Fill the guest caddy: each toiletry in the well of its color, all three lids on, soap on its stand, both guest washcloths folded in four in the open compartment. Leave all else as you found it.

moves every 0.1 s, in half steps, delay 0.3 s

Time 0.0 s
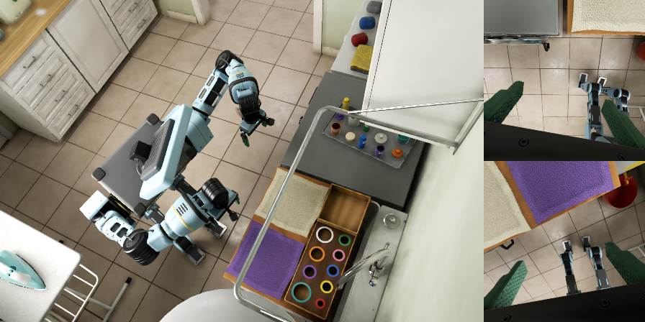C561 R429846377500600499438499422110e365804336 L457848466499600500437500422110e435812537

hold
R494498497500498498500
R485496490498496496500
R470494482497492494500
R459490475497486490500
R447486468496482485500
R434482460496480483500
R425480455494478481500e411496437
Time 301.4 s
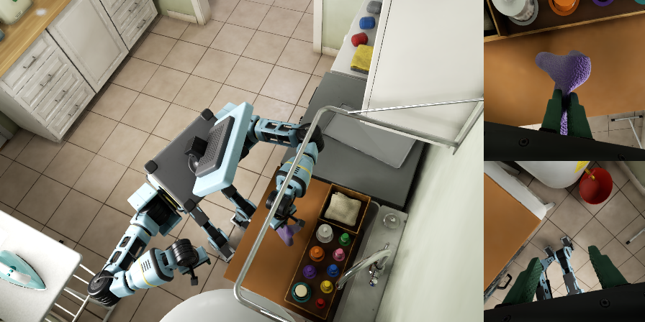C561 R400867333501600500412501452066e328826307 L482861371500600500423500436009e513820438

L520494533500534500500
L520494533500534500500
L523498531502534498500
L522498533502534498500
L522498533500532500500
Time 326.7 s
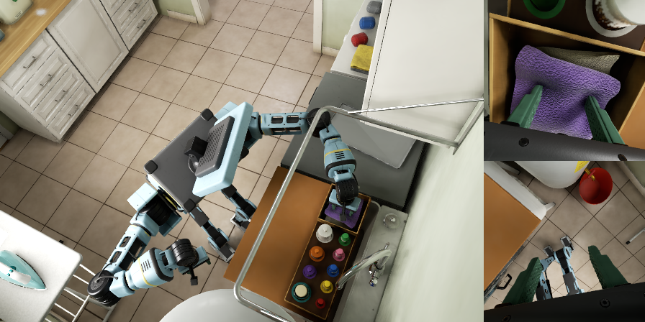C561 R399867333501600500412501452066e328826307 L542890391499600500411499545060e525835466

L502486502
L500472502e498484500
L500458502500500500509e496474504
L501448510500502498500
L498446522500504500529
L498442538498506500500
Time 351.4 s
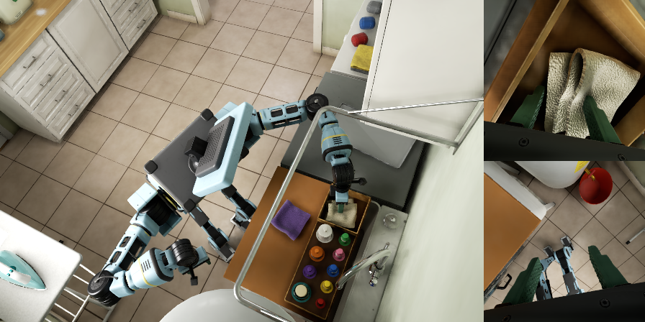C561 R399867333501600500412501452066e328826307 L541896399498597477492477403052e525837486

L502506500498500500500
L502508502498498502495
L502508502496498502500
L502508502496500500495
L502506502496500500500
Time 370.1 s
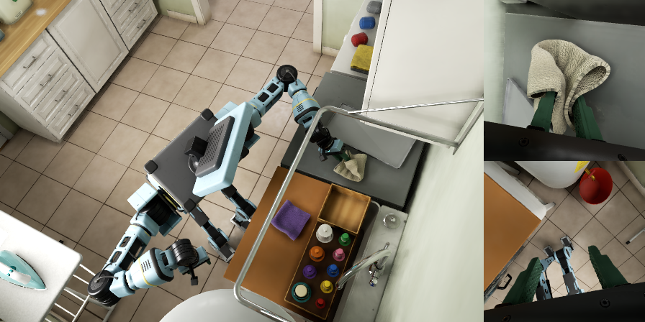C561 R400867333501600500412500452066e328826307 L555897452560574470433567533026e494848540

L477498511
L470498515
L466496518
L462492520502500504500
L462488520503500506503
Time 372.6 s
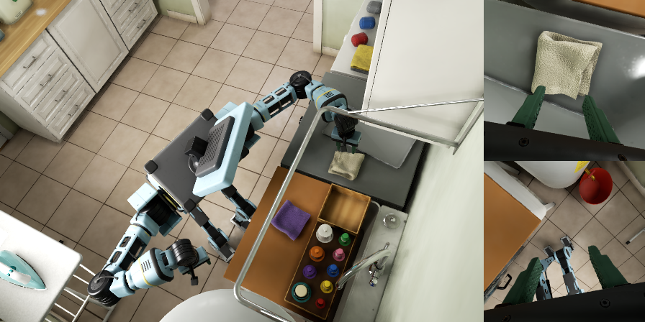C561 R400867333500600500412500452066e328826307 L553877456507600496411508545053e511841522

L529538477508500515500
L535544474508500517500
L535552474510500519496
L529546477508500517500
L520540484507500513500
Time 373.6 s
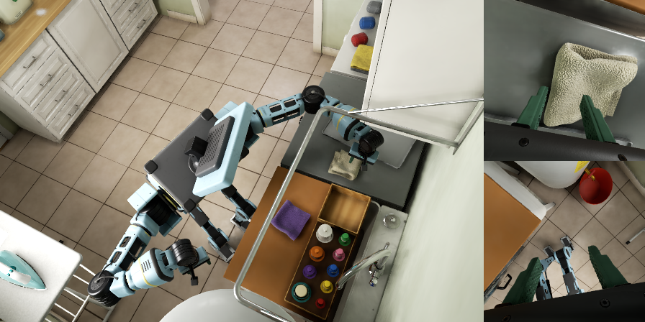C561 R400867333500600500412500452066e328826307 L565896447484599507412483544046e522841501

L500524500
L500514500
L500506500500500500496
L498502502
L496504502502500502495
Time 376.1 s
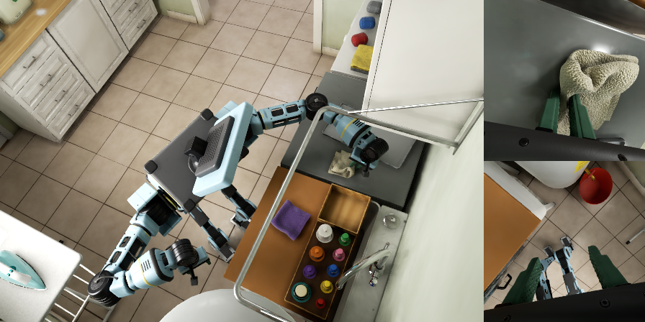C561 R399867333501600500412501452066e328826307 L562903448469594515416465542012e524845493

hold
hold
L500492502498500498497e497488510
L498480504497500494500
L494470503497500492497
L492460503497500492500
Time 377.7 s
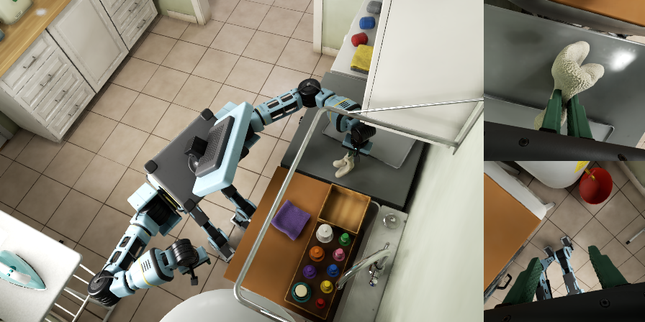C561 R399867333501600500412501452066e328826307 L558879449491599505413489548009e519838508

L503484490496530498500e501490494
L503484488496530498500e501488494
L506486487496530498500
L508486487496530496500
L506486487498528496500
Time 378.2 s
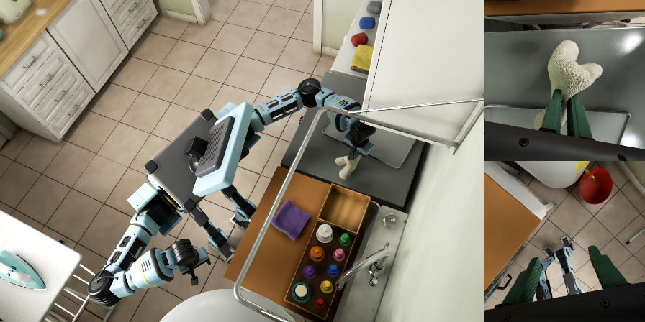C561 R400867333500600500412500452066e328826307 L559875446494600504428493569009e519836506

L504486486498528498500
L504488486496530498500
L506490487496530498500
L504492486496530498500
L504492486498528498500
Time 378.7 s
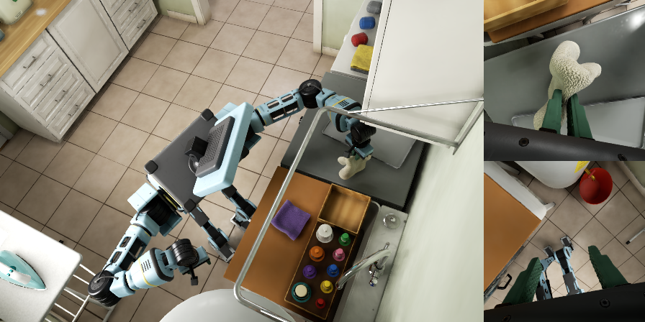C561 R400867333501600500412500452066e328827307 L560871443497600503447496585009e520835504

L502492486500528498500
L501494488502526498500
L501496490502526500500
L501496490504526500500
L501496488504526500500e502486486
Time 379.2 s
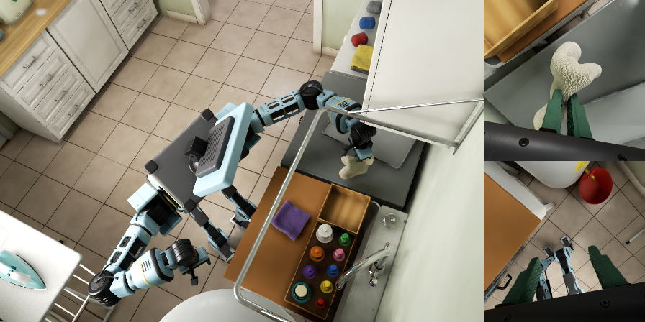C561 R400867333500600500412500452066e328827307 L561869439500600501474499597009e521834501

L501498488504526498500e504490484
L501498488502526498500e504494486
L499500488504524500500
L499498490504526500500
L499500490504526500500
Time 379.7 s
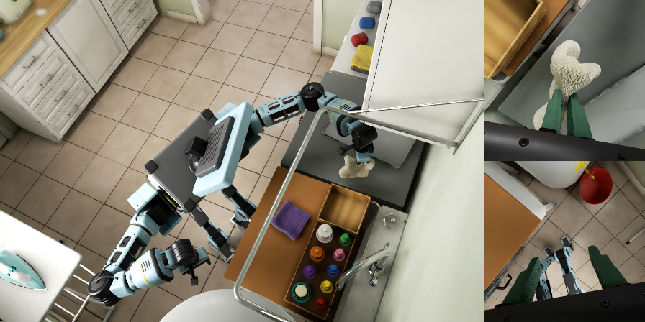C561 R400867333500600500412500452066e328826307 L562868436501600504496496600009e522832497

L499500488502526500500
L499500488502526498500
L499500488504526498500
L499500488504526500500
L501500490502522500500
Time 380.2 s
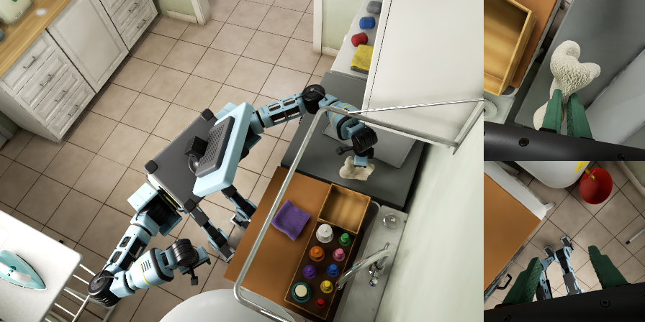C561 R400867333500600500412500452066e328826307 L562868433502600507519493598009e523832494

L501500490502520500500
L501500492502516500500
L498500496502510500500
L498500498502506500500
hold
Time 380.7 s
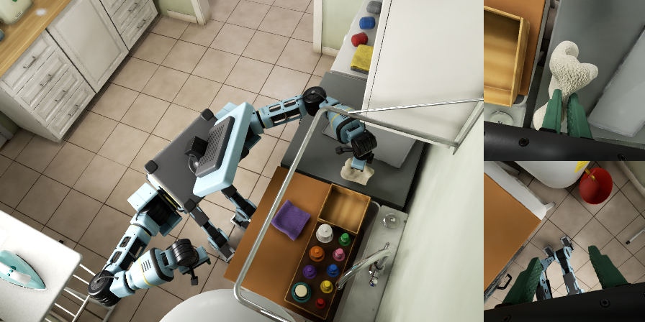C561 R400867333500600500412500452066e328826307 L562868430504600509540491591009e523831491

hold
hold
hold
hold
hold
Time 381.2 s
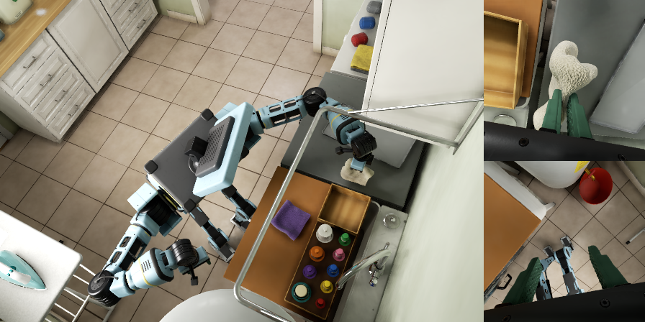C561 R400867333500600500412500452066e328826307 L562868429504599510545489589009e523831490

hold
L497502494502500498500
L492506485507500495500
L487512474511502493500
L486514468513502493500
L484514466515502494500e503490458
L482516466513500493500e501484460
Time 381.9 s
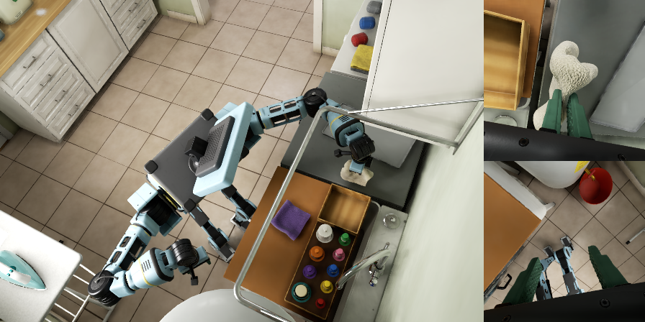C561 R400867333500600500412500452066e328826307 L561869427507599513544486589009e524831488

L482514466511500495500e498482462
L484512466508500497500e498488464
L484512468506500497500
L484514468506500497500
L484514468506500497500
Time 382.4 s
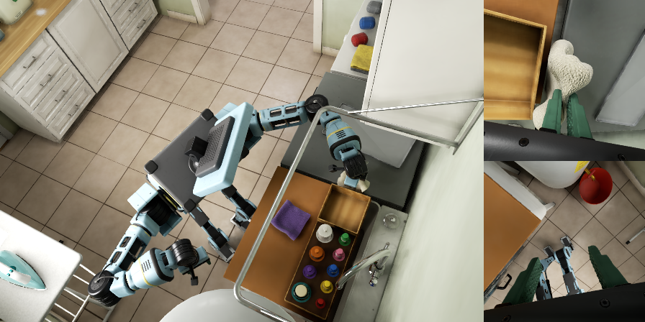C561 R400867333500600500412500452066e328827307 L556873418512596524543473586009e524828478

L484512468504500496500e496490465
L486512468e494482467
L486510468e495492471
L484510468e495498473
L484512468498500502500
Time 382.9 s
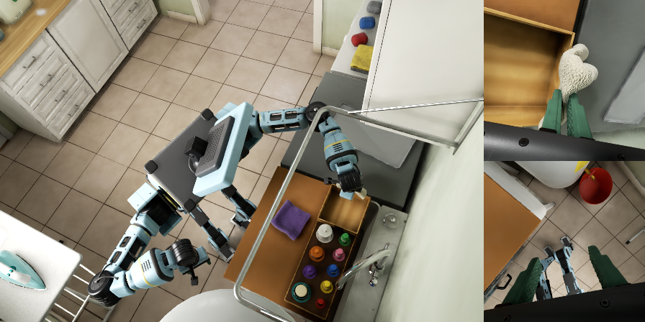C561 R400867333500600500412500452066e328826307 L552877409514595529542468585009e524828468

L487510472
L490506479
L493506489
hold
hold
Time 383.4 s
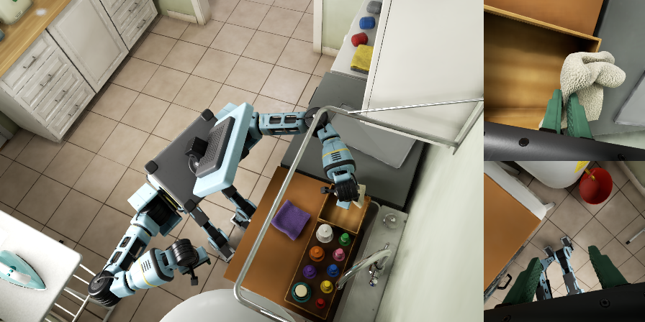C561 R400867333501600500412500452066e328827307 L548879401514595528542469585009e523827461

hold
hold
hold
hold
hold
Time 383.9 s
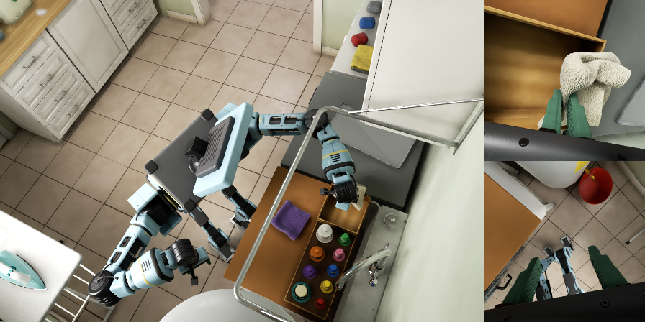C561 R400867333500600500412500452066e328827307 L547880400514595528542469585009e523827460

hold
hold
hold
hold
hold
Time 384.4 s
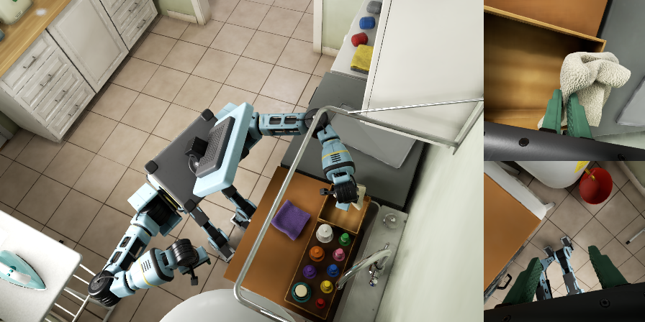C561 R400867333500600500412500452066e328827307 L547880400514595528542469585009e523827460

hold
hold
hold
L495506489498500502500
L490512479496500504500
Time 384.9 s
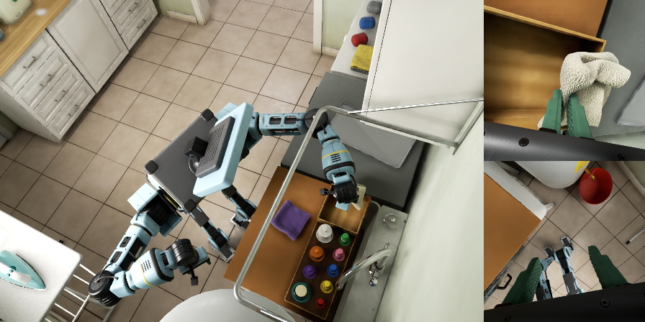C561 R400867333500600500412500452066e328827307 L547880400514595528542469585009e523827460

L487516472494502503500
L485516470492502503500
L485516472492500503500
L487516474491500505500
L489516477491500505500
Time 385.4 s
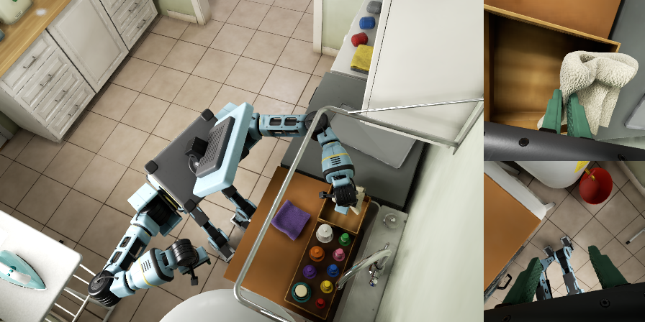C561 R400867333500600500412500452066e328827307 L545882395512596524543473586009e522828458

L488514479492500503500
L490512481492500503500
L492512483491500505500
L492512485491500505500
L494510485492500503500
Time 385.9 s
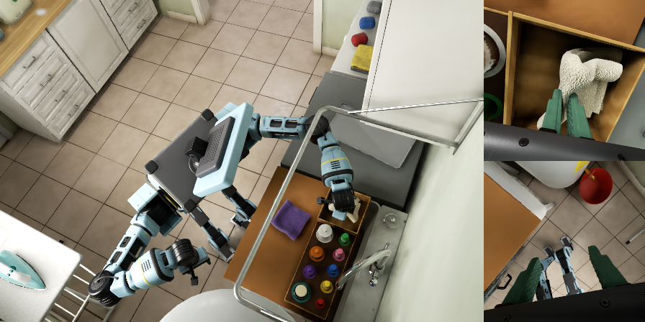C561 R400867333500600500412500452066e328827307 L542887389508598517544481588009e523831456

L495506491
L498502498
hold
hold
L502506504498500502500
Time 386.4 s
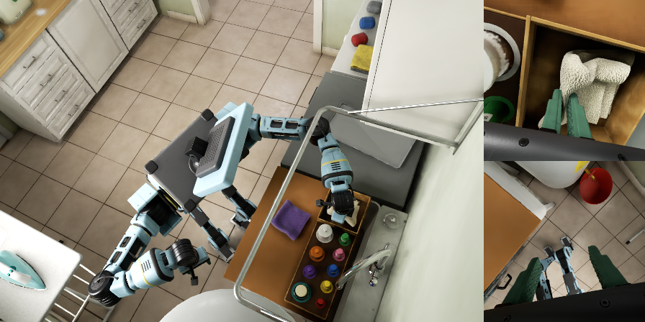C561 R400867333500600500412500452066e328827307 L540889386506599511544488589009e523834455

L505514509496500504500e505500513
L505518509496500504500
L503514506496500502509
L500508502
L498502496500500500510
L497498494498500502500
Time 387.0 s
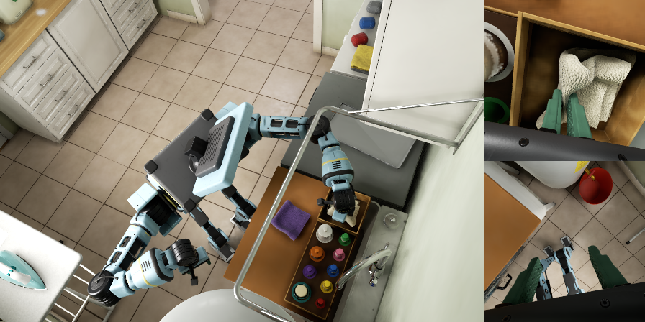C561 R400867333501600500412500452066e328826307 L541891387504600509544490589009e523834457

L497494494
L496484496496502502500
L496472496496502502500
L498464498496500502500
L500460500496498502511
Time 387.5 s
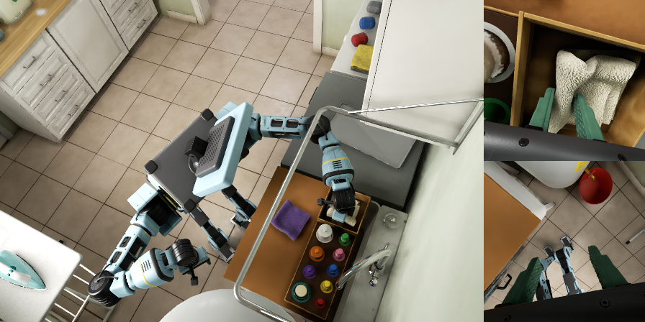C561 R400867333500600500412500452066e328826307 L541892386503600507544492589028e523834458

L502460502496492502500
L501464506498486502522
L501464510498480502500
L501460512498476502513
L500462516496476502500e500480518
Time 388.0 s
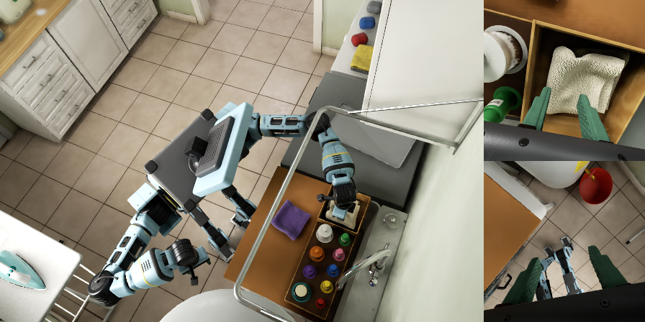C561 R400867333501600500412500452066e328826307 L540882386502600503543497590039e523831460

L500466520496474502500e499478526
L500476518498472502500
L499488512500472502504
L499492508500472500500
L499494508500472500500
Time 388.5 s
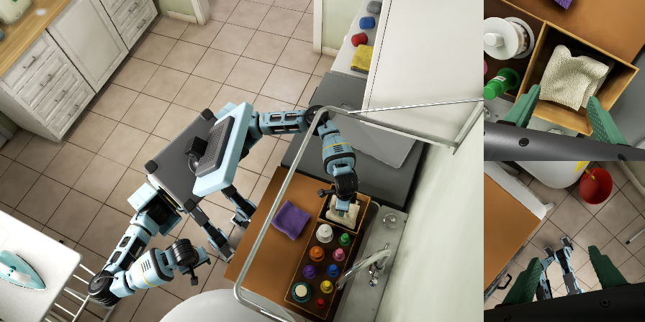C561 R400867333501600500412501452066e328826307 L540872390500600500522500598066e523826464

L499494510500472500500
L499494510500470500504
L499494510500470500500
L499494510500472500500
L499494510500472500500
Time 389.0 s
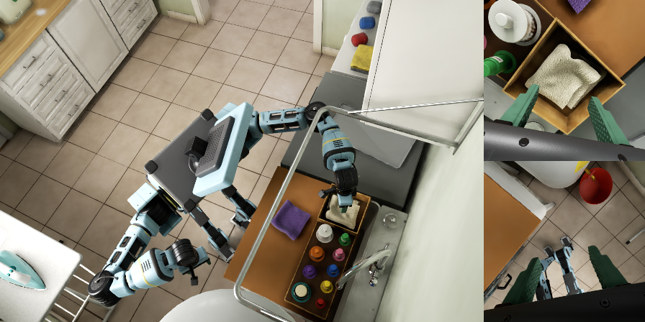C561 R400867333501600500412501452066e328826307 L540870393500600500495500600070e523826467

L499494510500470500504e499492508
L499496510500470500500e499492510
L497496510500472500500e499492510
L497496512500472500500
L499496512500470502504
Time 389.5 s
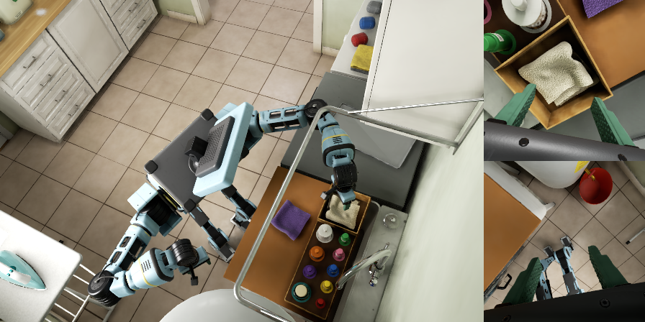C561 R400867333500600500412500452066e328826307 L540868395500600500467500594078e523825470

L499498512500470502500
L499496512500472500500
L499496512500472500500
L499496512500472500504
L499496512500472500500
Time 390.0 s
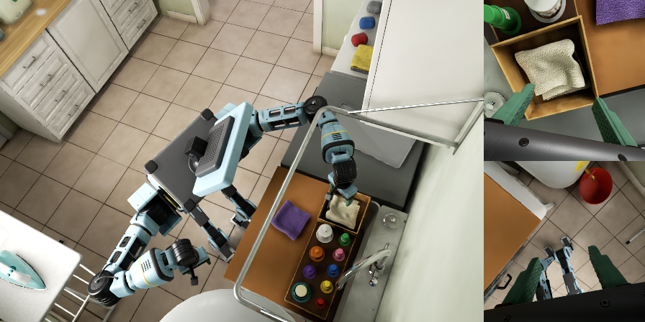C561 R400867333500600500412500452066e328826307 L539867398499600500442500582082e523824473

L497494510500472500500
L497496508500474500500
L499496508500478500500e497490510
L499498508502486500500
L500498504500490500503
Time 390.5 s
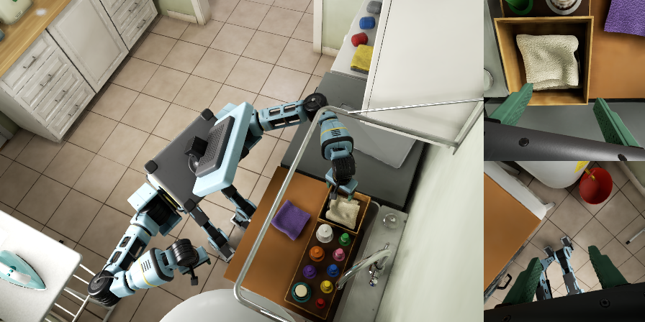C561 R400867333500600500412500452066e328826307 L538866402500600500422500563086e523823476

hold
L500500500
hold
hold
hold
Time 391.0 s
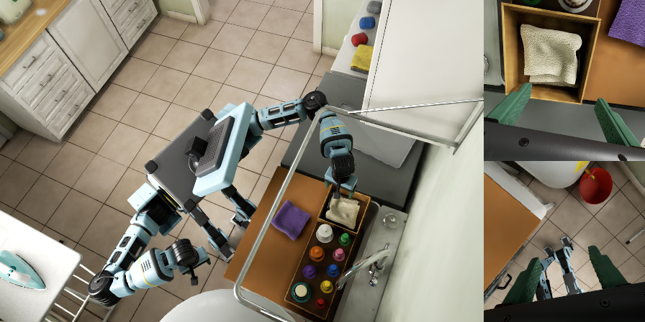C561 R400867333500600500412500452066e328826307 L538865403500600500415500552089e523822478

hold
L496500500500496500500
L490500497500492500496
L483502494500486500500
L477502491500480500494
L471502489500476498500
L467502486500472498500
L463504486500468498500
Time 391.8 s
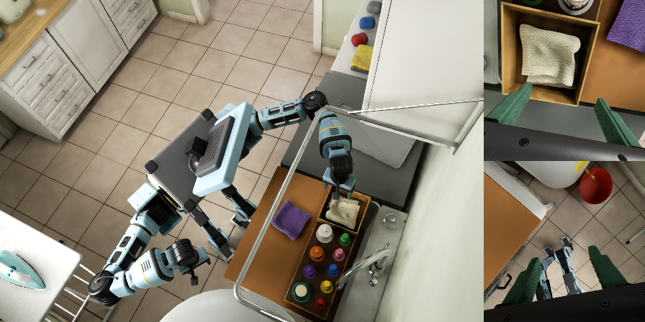C561 R400867333500600500412500452066e328826307 L536866402500600500412500547089e523822478

L461504486500466498494
L461504486498466498500e497490490
L459504485498466500495e495486489
L461504486500466500500
L461504486500466498496
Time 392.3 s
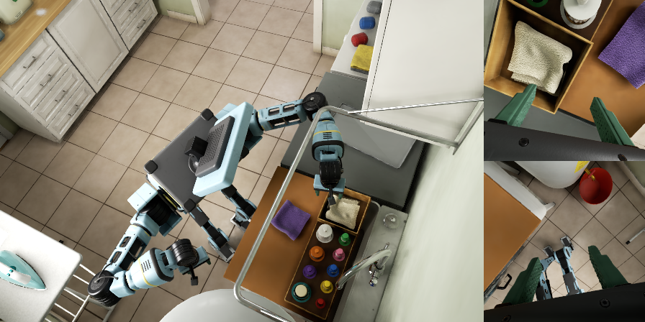C561 R400867333500600500412500452066e328826307 L527866399502600500402502521077e522821475

L462506484498466498500
L462508484500468498497
L460512483500468498500
L456514479500466498496
L450518476502466496500e488482460
